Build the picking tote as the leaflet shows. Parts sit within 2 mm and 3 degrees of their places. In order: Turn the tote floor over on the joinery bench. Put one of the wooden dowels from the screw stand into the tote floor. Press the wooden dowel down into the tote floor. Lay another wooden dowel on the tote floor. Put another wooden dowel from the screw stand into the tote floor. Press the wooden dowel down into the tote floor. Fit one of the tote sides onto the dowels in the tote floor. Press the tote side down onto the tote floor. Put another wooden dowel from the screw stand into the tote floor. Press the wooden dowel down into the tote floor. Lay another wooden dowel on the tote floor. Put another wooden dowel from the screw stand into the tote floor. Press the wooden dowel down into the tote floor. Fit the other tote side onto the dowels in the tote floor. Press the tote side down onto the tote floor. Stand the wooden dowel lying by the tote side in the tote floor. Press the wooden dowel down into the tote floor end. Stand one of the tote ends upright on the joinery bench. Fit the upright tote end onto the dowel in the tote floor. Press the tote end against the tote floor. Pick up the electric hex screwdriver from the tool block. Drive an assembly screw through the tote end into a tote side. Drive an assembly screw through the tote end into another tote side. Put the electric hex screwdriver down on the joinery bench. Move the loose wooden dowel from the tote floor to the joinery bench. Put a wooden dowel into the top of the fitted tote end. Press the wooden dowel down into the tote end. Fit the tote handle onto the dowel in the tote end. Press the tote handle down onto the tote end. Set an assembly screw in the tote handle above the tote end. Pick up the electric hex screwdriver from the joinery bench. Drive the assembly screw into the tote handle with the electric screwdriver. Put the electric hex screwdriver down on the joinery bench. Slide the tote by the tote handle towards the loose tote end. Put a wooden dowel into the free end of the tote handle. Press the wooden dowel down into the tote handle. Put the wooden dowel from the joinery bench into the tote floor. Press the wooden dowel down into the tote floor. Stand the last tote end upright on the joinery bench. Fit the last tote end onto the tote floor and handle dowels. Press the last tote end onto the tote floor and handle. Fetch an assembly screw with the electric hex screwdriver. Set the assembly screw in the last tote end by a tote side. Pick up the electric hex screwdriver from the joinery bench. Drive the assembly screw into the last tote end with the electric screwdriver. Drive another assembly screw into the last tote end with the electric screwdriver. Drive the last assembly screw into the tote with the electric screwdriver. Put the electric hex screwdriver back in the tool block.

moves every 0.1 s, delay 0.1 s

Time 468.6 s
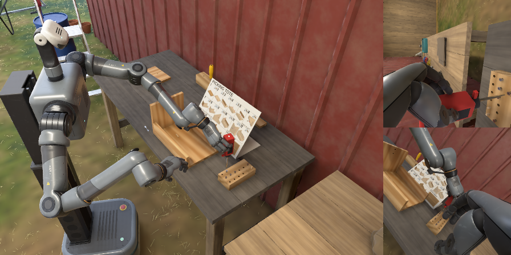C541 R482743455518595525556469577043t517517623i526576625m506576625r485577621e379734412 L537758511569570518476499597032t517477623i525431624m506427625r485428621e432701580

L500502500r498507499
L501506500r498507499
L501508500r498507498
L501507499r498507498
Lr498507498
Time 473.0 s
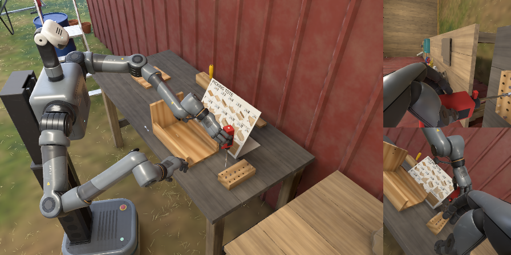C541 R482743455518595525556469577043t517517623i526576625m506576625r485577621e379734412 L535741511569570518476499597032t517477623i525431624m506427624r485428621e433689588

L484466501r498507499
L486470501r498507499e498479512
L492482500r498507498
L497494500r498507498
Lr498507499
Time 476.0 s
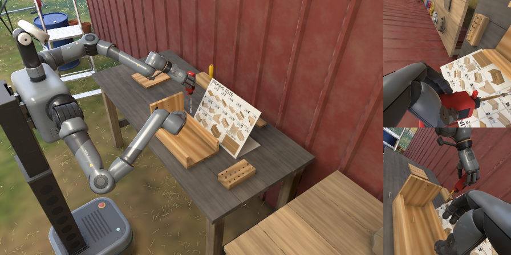C541 R482743527503595531509469595043t517517623i526576625m506576625r485577621e415734437 L493728599550570551430499571032t518477623i526431624m506427624r485428621e369681620

Lr498507499
Lr498507499
Li498526490r498507498
R498507505498504500500m500501500r500501500 L508490506500498500500r498507498
R496519511495511499500 L521476514500495500500r498507498
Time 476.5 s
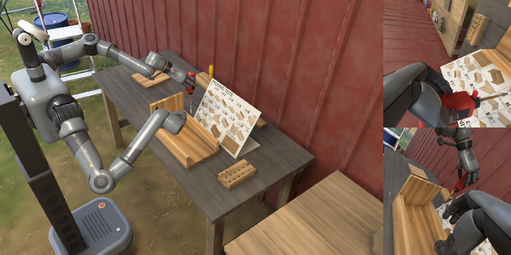C541 R482743527503595531509469595043t517517623i526576625m506576625r485577621e415734437 L494728599550570551430499571032t518477623i526431624m506427624r485429621e369681620

R495527515492516499500 L529468517500493499500r498507499
R495528516492517499500 L529468516501493499500r498506499
R495528517493517498500 L523472512501491500500r498506499
R495528517493516498500 L516477506500489500500t505450474r498507499
R495527517492516498500 L508483498500487499500r498507499
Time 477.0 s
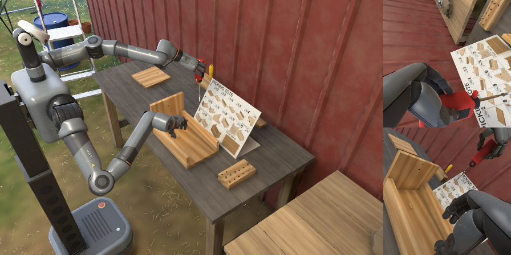C541 R480758535512598515536482591043t517517623i526576625m506577625r485577621e413736437 L507713608542571557420499560032t518477623i526431624m506427624r485429621e379677605

R495527517492517498500 L502488491501485499500r498507499
R495528518492517498500 L496494486501484500500r498507498
R495528517492517498500 L491498483501484499500r498508498
R496527517492516498500 L487505481501486499500r498507498e499492498
R496528517493516498500 L484509481500487499500r498507499
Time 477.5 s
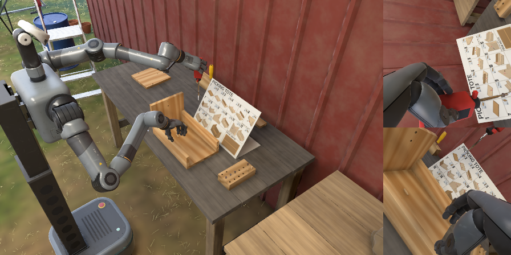C541 R477773544516599495563494577043t517517623i526576625m506577625r485577621e413746449 L506710602524570567406499535032t517477623i525431624m506427624r485429621e383676594

R496528517493517498500 L481516480500489500500r498507499
R496528517492517498500 L479522478500490500500r498507499
R497520513494512499500 L476527477500492500500r498507498
L474532475500493500500r498508498
R499501500 L473535475500494500500r498507498e500504503
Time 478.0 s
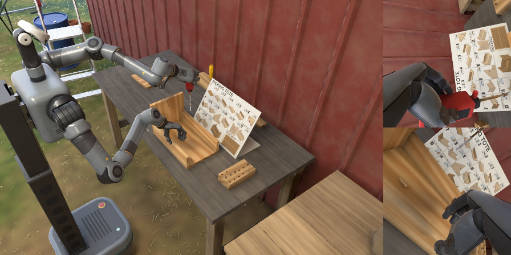C541 R476786552515597479581500558043t517517623i526576625m506577625r485577621e412754466 L494722590512570570402499517032t517477623i525431624m506427624r485428621e382675596

L473537474501495500500r498507499
L474534476501496500500r498507499
L482524484500497501500r498507499
L493509495r498507498
Lr498508498
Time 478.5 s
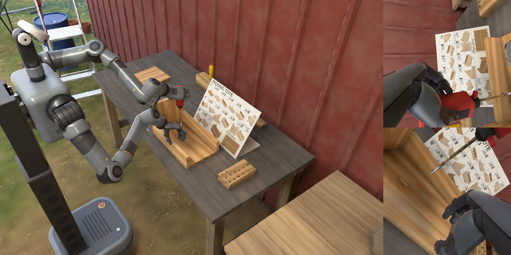C541 R476786551515597479581500558043t517517623i526576625m506577625r485577621e412754466 L482738579506570571400499509032t517477623i525431624m506427624r485428621e382679597

Lr498507498
Lr498507499
Lr498507499
Lr498507499
Lr498507498
Lr498508498
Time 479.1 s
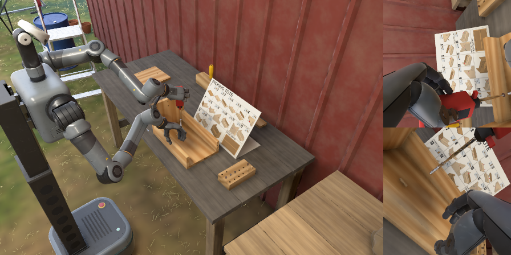C541 R476786551515597479581500558043t517517623i526576625m506577625r485577621e412754466 L482738579506570571400499509032t517477623i526431624m506427624r485428621e382679597

L499499499r498507498
Lr498507499
Lr498507499
Lr498507499
L500494500r498507498
L500476500r498507498
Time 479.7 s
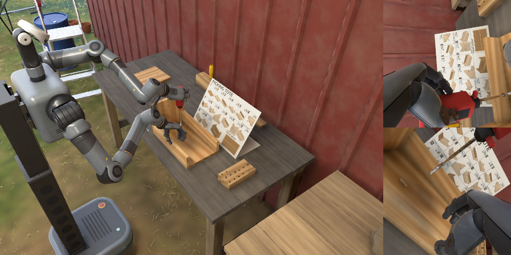C541 R476786551515597479581500558043t517517623i526576625m506577625r485577621e412754466 L482738579506570571400499509032t517477623i526431624m506427624r485428621e383679597

L499458500r498507498
L498452500r498507499e495475502
L498455501r498507499e495477501
L498462506500499500500r498507499e495482503
L498469513500498500500r498507499e494486506
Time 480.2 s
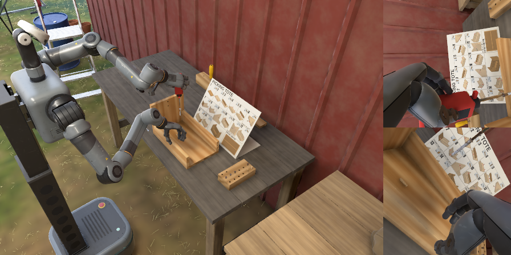C541 R475786551515597479581500558043t517517623i526576625m506577625r485577621e412754466 L482717580506570571400499510032t517477623i526431624m506427624r485428621e380670598

L496474520500497500500r498507498e492488510
L494479527500496500500r498507498e491490513
L493483535500496500500r498507498e489491517
L492487541501495500500r498507499e488494519
L491492547501494500500r498507499e487497521
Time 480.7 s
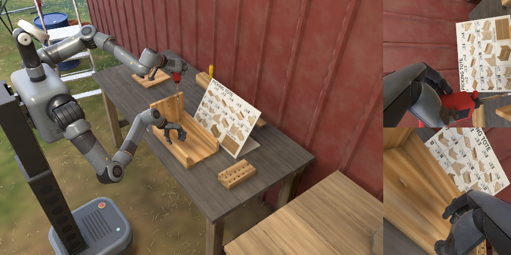C541 R476786551515597479581500558043t517517623i526576625m506577625r485577621e412754466 L479706594502571571400499503032t517477623i525431624m506427624r485428621e376664604

L491496550500494500500r498507499e486499522
L490499552500494500500r498507499e485499521
L490500553500493500500r498507498
L490502552500493500500r498507498
L490504551501494500500r498507498
